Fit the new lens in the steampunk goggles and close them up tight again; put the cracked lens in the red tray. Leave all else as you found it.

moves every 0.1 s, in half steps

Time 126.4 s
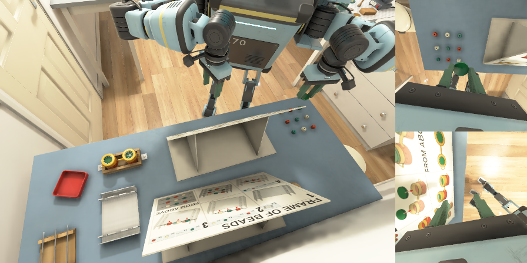C560 R517625364500600500449500586059e450585400 L605630364500600500400500491034e681587371

B505482503
B506480504
L500500500 B507477504
B508474504
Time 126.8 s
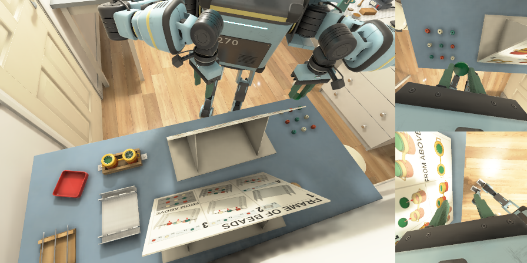C560 R508625364500600500448500586059e441585398 L597630364500600500401500490034e672587372

B508472505
B509470505
B510468505
B510467506
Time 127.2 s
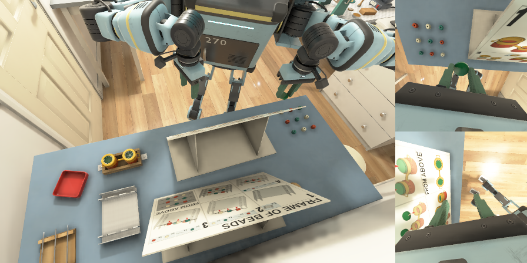C560 R496625362500600500447500585059e428585396 L585630364500600500401500488034e660587373

B510465506
B511464506
B511463506
B511462506
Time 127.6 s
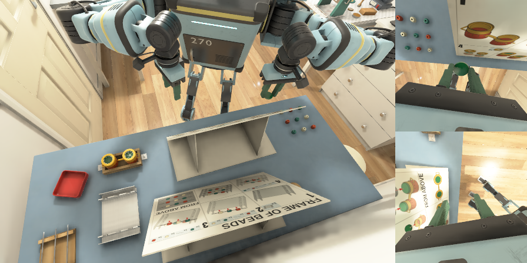C560 R481625360500600500446500584059e413585393 L570630364500600500401500486034e645587374

B511462506
B512462507
B512461507
B511462506
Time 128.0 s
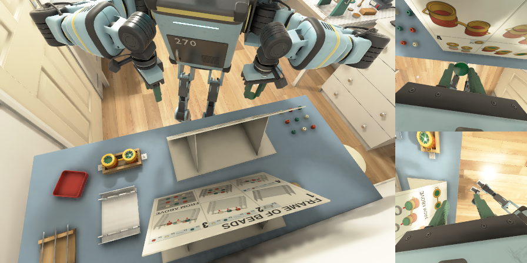C560 R465625358500600500444500583059e397585389 L554630363500600500401500484034e629587375

B511463506
B511463506
B511464506
B510466506
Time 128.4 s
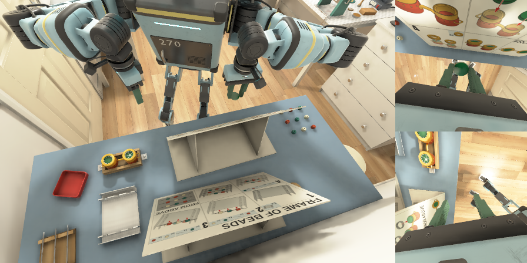C560 R450625356500600500442500582059e381585385 L539630363500600500402500482034e613587376

B510468506
B509469505
B508471505
B508473505
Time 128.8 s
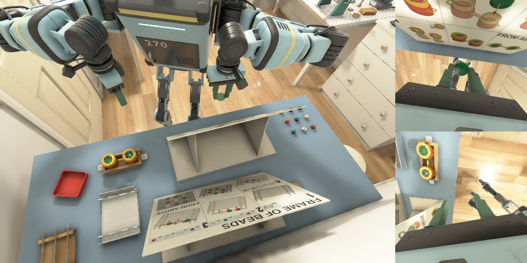C560 R437625353500600500441500581059e368585382 L526630362500600500402500481034e600587376

B508475504
B507478503
B505481503
B504483503
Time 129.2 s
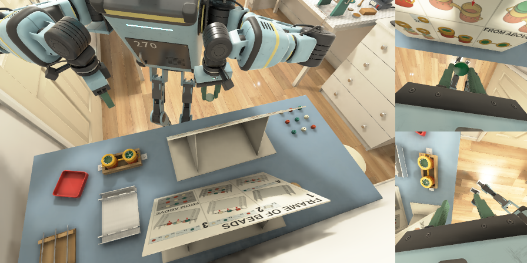C560 R428625351500600500440500580059e358585379 L516630361500600500402501480034e591587376

B504486503
B504489502
B503492501
B501495501
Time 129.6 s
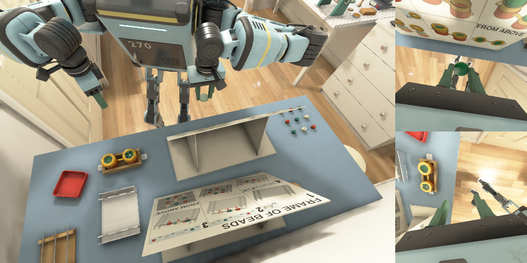C560 R423625350500600500440500580059e353585377 L512630360500600500402501479034e586587376

hold
R501500502
hold
hold
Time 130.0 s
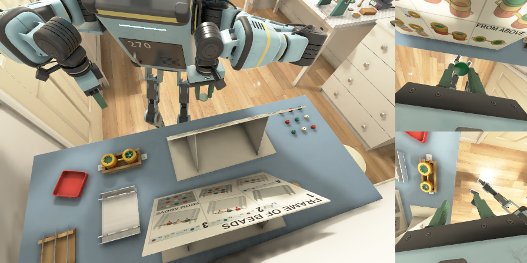C560 R423625350500600500439500580059e353585377 L512630361500600500402500479034e586587376

hold
hold
hold
hold
R502502496500520500500
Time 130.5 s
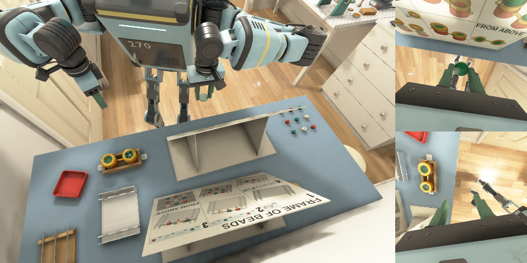C560 R423625350500600500439500580059e353586377 L511630360500600500402500479034e586587376

R504506492500544500500
R508512487500568500500
R511516481500586500500
R516524473502594499500
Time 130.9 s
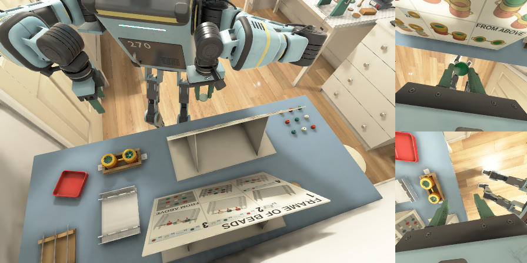C560 R425627347500600500484500599059e355585376 L511630360500600500402500479034e586587376

R519528468502596499500e523498487
R523534463500596500500
R523534458500594500500
R524538457500594500500
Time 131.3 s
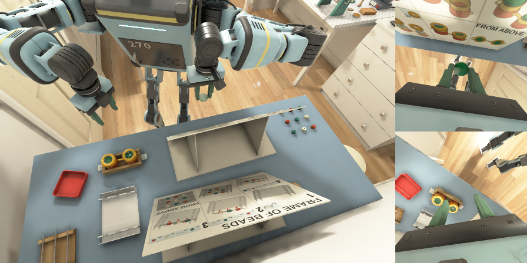C560 R429634339500600500554500584059e361586373 L511630360500600500402500479034e586587376

R524538457500596500500
R524538457500596500500
R524536457499594498500
R524536457499594498500
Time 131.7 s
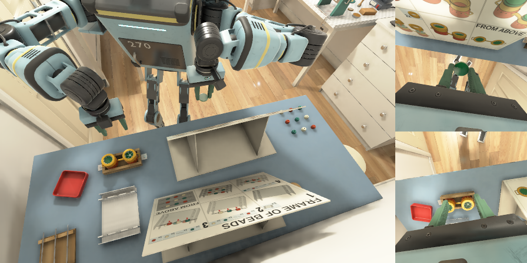C560 R435643330500600500596500526059e369590369 L511630360500600500402500479034e586587376

R526536459500596500500e539510486
R523534463500596500500e542506487
R520530465500596500500
R516526470500594500500
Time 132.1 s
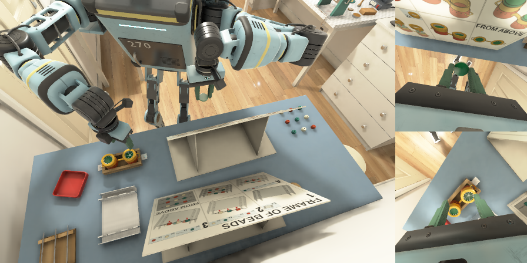C560 R440650321500600500589500454059e378592366 L511630360500600500402500479034e586587376

R515524476500594500500
R511518483500596500500
R506518491500592500500
R502512496500574500500
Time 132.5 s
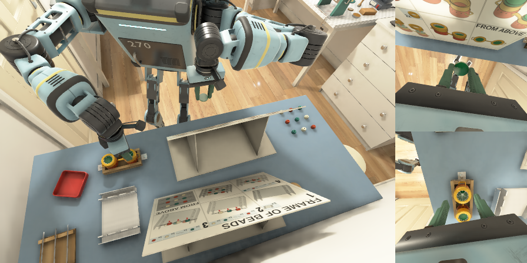C560 R442655317500600500537500407059e382595365 L511630360500600500402500479034e586587376

R501508497500554500500
R500504500500528500500
R500502500500508500500
hold
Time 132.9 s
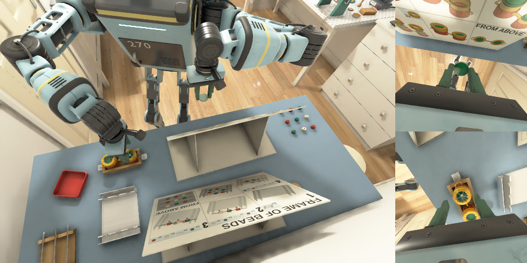C560 R442656317500600500512500401059e383595365 L511630360500600500402500479034e586587376

hold
hold
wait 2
R500508500
R500518500
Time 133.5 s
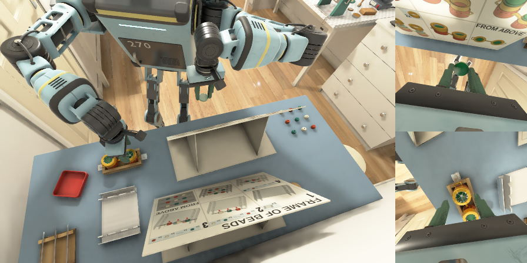C560 R442657317500600500512500401059e383595365 L511630360500600500402500479034e586587376

R502526499
R501528497
R501524497
R499518498499500498491
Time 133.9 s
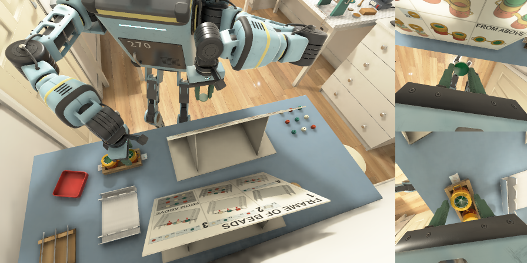C560 R442663316500600500512500401059e384598365 L511630360500600500402500479034e586587376

R500512500500498500500
R498504501500496500500
R500500500500498500491
hold
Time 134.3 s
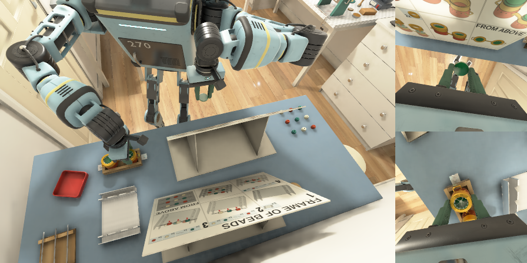C560 R442664316500600500514500401047e383599365 L511630360500600500402500479034e586587376

hold
hold
R500500500500500500491
hold
hold
